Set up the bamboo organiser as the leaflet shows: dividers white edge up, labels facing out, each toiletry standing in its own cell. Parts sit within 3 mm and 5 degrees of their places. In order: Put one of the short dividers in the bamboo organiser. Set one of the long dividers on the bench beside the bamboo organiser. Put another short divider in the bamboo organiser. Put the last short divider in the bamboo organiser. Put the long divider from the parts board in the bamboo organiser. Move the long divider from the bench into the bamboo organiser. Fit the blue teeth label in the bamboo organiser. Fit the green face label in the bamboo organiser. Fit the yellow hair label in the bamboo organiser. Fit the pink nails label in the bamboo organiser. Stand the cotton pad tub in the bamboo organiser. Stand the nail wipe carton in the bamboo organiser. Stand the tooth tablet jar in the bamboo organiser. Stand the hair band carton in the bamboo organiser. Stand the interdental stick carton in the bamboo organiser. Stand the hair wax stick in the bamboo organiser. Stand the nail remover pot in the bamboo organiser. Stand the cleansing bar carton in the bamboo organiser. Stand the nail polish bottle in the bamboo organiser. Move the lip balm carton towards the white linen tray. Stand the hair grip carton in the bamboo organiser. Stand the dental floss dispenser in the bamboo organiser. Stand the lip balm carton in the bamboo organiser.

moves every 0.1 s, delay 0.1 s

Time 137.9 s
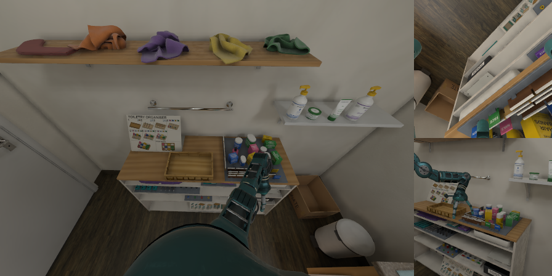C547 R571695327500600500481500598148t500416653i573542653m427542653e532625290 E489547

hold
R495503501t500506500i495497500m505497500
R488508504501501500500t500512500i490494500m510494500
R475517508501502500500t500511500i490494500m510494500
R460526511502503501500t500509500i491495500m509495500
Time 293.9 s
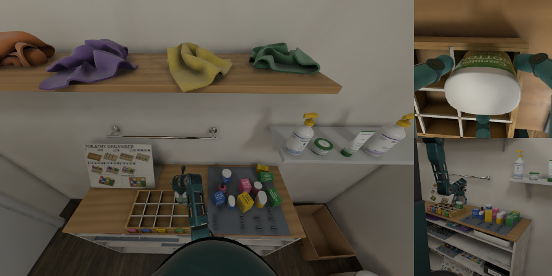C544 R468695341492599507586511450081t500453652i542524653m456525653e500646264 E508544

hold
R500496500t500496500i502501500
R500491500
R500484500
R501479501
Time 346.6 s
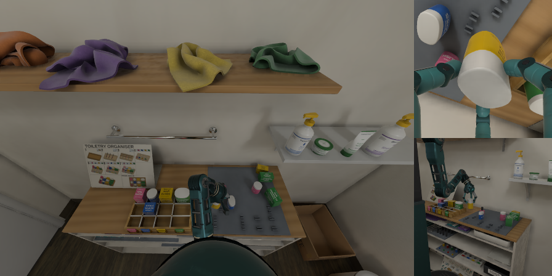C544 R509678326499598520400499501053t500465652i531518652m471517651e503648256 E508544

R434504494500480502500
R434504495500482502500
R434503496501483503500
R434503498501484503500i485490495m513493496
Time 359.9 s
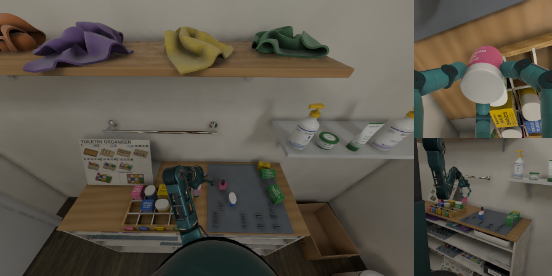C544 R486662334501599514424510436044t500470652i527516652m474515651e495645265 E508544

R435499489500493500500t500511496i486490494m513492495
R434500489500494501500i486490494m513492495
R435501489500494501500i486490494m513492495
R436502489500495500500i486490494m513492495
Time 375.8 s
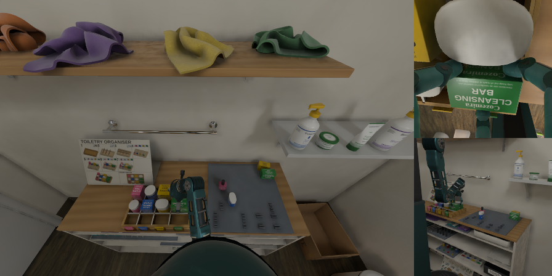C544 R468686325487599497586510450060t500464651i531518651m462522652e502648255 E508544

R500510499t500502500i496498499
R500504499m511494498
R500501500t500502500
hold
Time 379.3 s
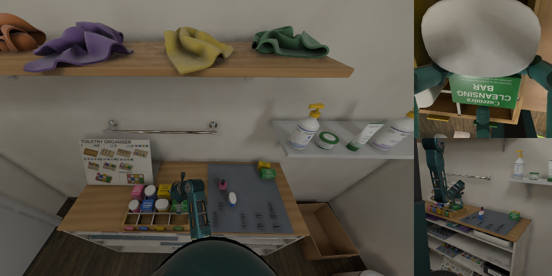C544 R468687326486599498586511450074t500459653i537521653m455526652e502648254 E508544

R500472500
R500482500
hold
R500500500499500500500
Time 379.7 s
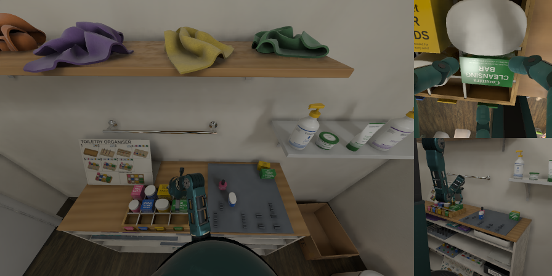C544 R468678325487599498586511450074t500459653i537521653m455526652e502647257 E508544

hold
R501499500t500503500i497498500m502499500
R507496502500499500500t500509500i492496500m507496500
R515493506501499499500t500512500i489494500m510494500
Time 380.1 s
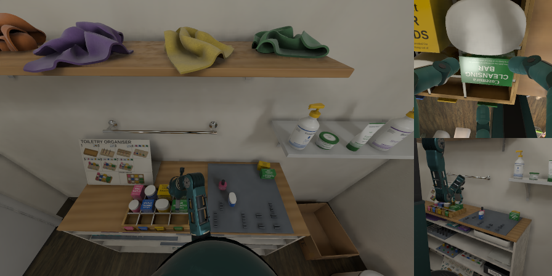C544 R468678325487599497586510450071t500461653i536521653m456526652e502647258 E508544

R529490513501498498500t500512500i489494500m510494500
R542489518501498497500t500505500i495497500m510494500
R549491522501498497500t500504500i495497500m510494500
R552494525500498497500m510494500
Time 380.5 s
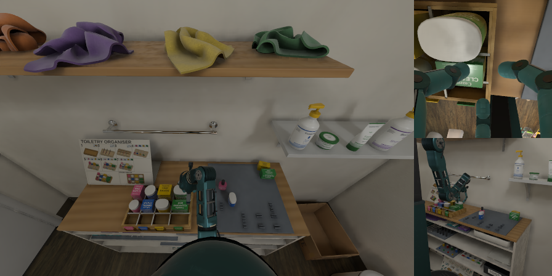C544 R483673332490599499587509452046t500473653i525515653m467519652e504646263 E508544

R554497527500498496500t500503499i496497498m503498499
R553499528501498496500t500512495i484491493m513493495
R553501527501498496500t500499500i499500500m503498500
R552502527501498496500t500503499i496498499m506497499
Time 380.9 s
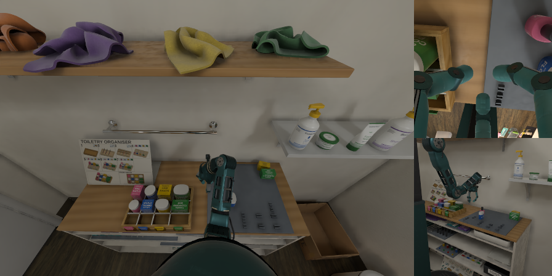C544 R506672343494600499589505455026t500481650i516509649m478513650e512641275 E508544

R549506526501498496500t500493502i507504503m498501502
R543510523501498496500
R526514514
R509515504t500499501
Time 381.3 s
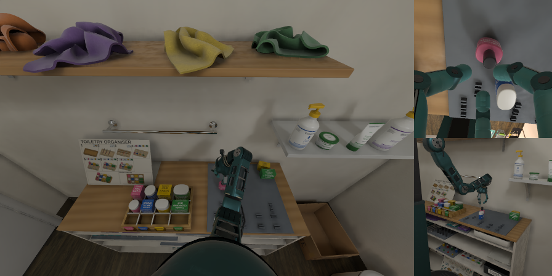C544 R526676354499600500591501458033t500475652i520512652m478513652e521634286 E508544

R501509500m500500501
R499503499
hold
hold
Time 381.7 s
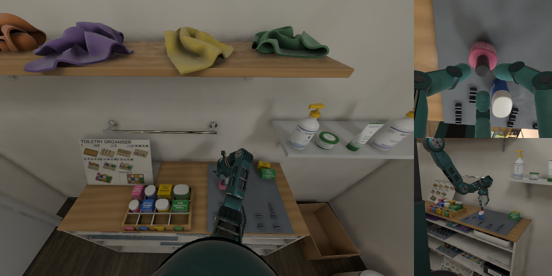C544 R528679354499600500591500458034t500475652i521512652m478513653e522634286 E508544

hold
R500509500500498499500
R500518500500497499500
R500521500500498500500
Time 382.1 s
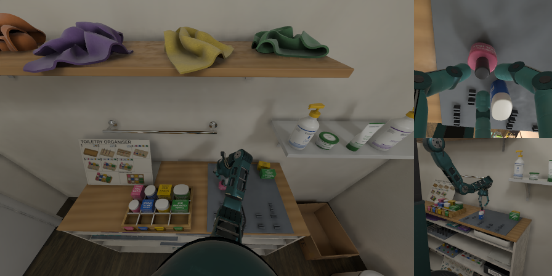C544 R527681354500600500591500459034t500475652i521512652m478513653e521634286 E508544

R500519500500499500500
R500512500
hold
hold
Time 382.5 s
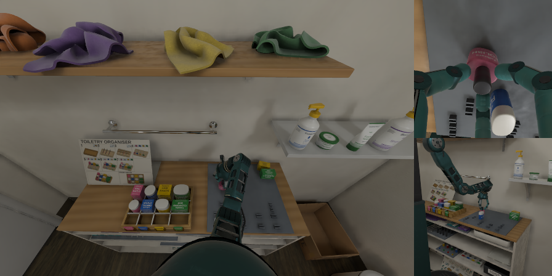C544 R527689354500600500592500461034t500475652i521512652m478513653e521634285 E508544

hold
Rt500506500i496498500m505497500
Rt500511500i491495500m510494500
Rt500512500i490494500m511494500
Rt500502500i498499500m503498499
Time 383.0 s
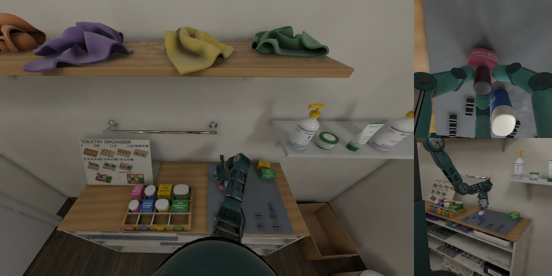C544 R527688354500600500592500461021t500482653i517510652m484509653e521634285 E508544

Rt500505497i494496496m507496495
Rt500510494i488493492m513492491
Rt500513493i484491490m516491490
Ri485491492m515491492
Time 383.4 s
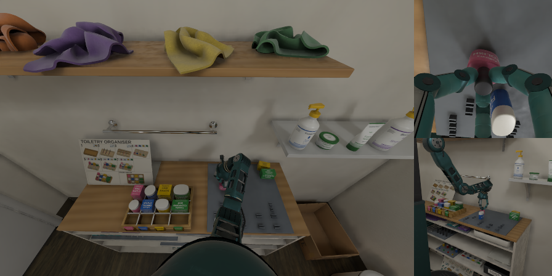C544 R527688354500600500592500461016t500484652i515508651m486508652e521634285 E508544

R500497500
R500494500t500511495
R499487499
R497478499
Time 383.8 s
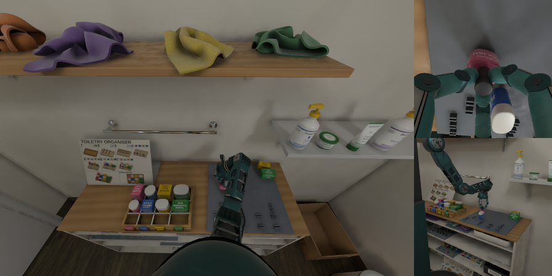C544 R527687354500600500592500461015t500485652i514508652m486508652e521634285 E508544

R486471494500499500500
R471467487
R458468480500498500500
R451471477500497500500
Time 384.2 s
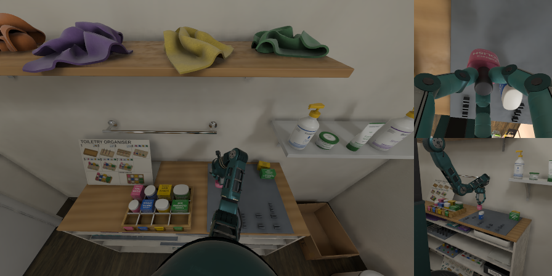C544 R519674350500600500592500462015t500485652i514508652m486508652e518636284 E508544

R448475476499497501500
R447479477499497501500
R445483477
R444485476500497500500
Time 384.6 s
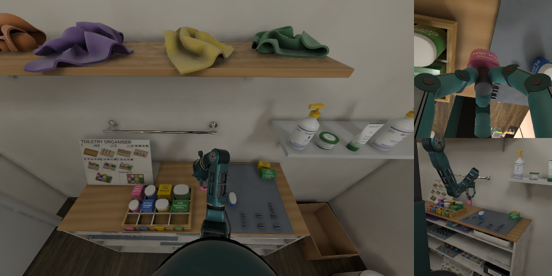C544 R496663340500600501594500466015t500485652i514508652m486508652e509640278 E508544

R444489476499497500500
R443493476499497501500
R443497477499497501500
R443499477500496501500
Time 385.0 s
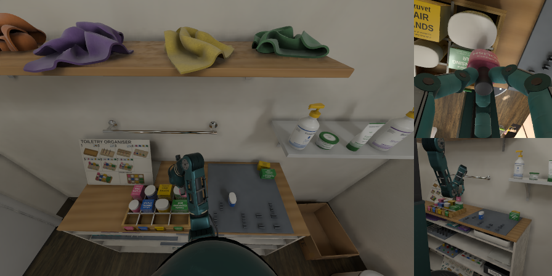C544 R474659331501600500595499469015t500485652i514508652m486508652e499642274 E508544

R443501477500496501500
R443504478500497501500
R442506479500497501500
R443508479500497501500
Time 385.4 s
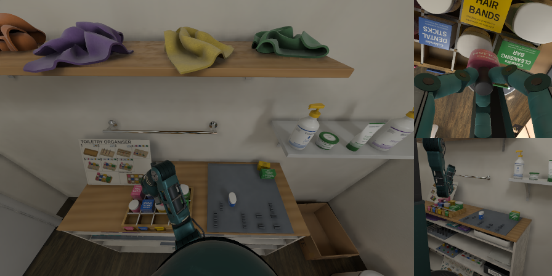C544 R449660321500600500597500475015t500485652i514508652m486508652e490642270 E508544

R443510479500497500500
R443512479500497500500
R446516482500497501500
R450521485500497502500
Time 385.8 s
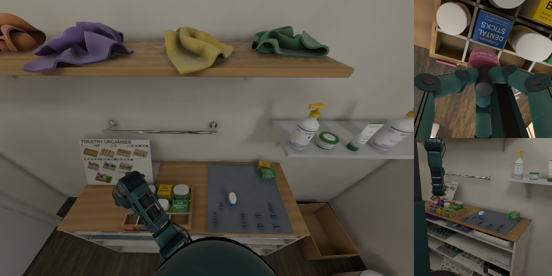C544 R424664312501600500598499479015t500485652i514508652m486508652e479641267 E508544

R463522490500497501500
R482520496
R495514500
hold
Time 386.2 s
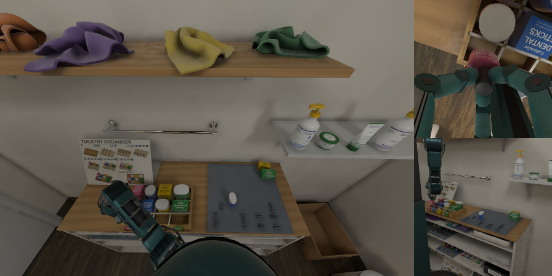C544 R408674307501600500599499483015t500485652i514508652m486508652e473639266 E508544

hold
hold
R500500500
hold
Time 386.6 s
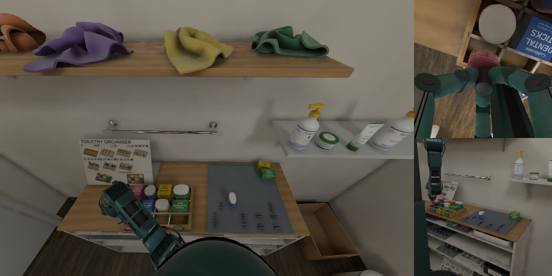C544 R408675307500600500599500483015t500485652i514508652m486508652e474639265 E508544

hold
R500501500501501501500t500510495i487492492m512493493
R500503499502503501500t500509496i489492494m511494495
R500508498503505501500t500508496i490493494m510494495
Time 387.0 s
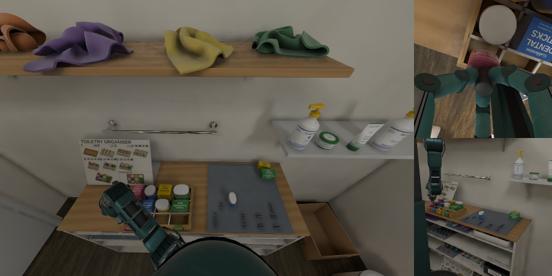C544 R407676307500600501598501482015t500485652i514508651m486508652e474639265 E508544

R500514498503506501500t500507497i490493495m509494496
R500521499502504500500i491494495
R500525500i491494495m509495496
R500521500t500507497i491494495
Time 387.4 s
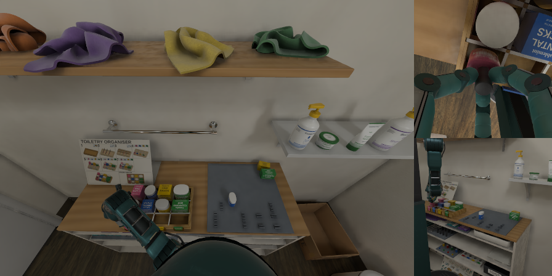C544 R407683307499600504597502475016t500484652i514508652m486508652e476641262 E508544

R500514500i492494495
R500508500i492494496m508495496
R500504500i492494496
Rt500506497i492494496
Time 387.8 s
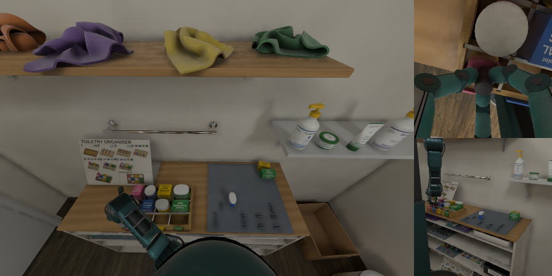C544 R407688307499600504597502475016t500484652i515508652m486508652e477642261 E508544

Ri492494495
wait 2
R501501499
R501500499
R501499500499497501500i492494496
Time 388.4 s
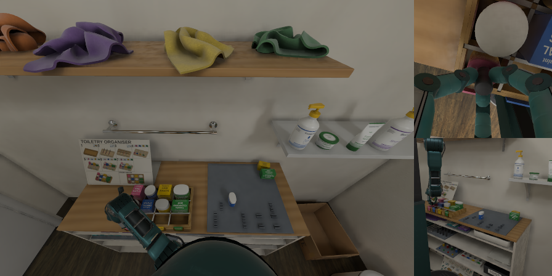C544 R407688307499600504597502475016t500484652i515509651m486508652e477642261 E508544

R500499501498493501500
hold
R500501500i492494496
Ri492494496
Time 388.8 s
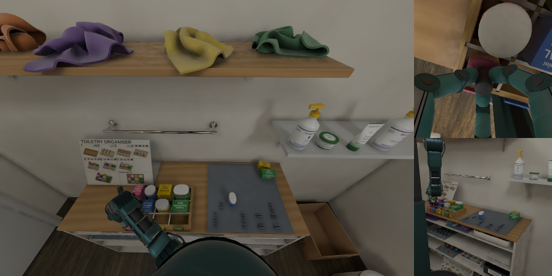C544 R407688307498600503598502481016t500484652i515509651m486508652e477641262 E508544

Ri492494496
Ri492494496
Ri492494496
Rt500497500i502501500m498501500
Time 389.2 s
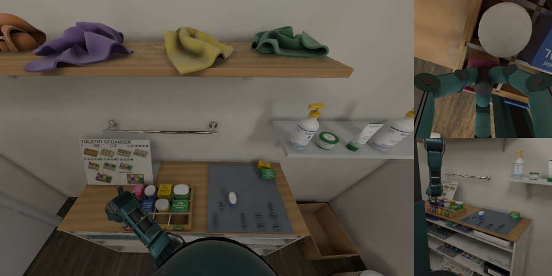C544 R407688307498600503598502481016t500484652i515509651m486508652e477641262 E508544

hold
Ri502501500m498501500
Rt500497500i502501500m498501500
Rt500496500i502501500m498501500
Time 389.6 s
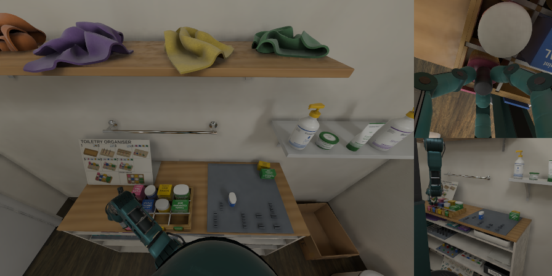C544 R407688307498600502598502481021t500481652i517510651m484509652e477642262 E508544

Rt500497500i502501500m498501500
Ri503502500m497502500
Rt500499501i504502501
Rm497501500
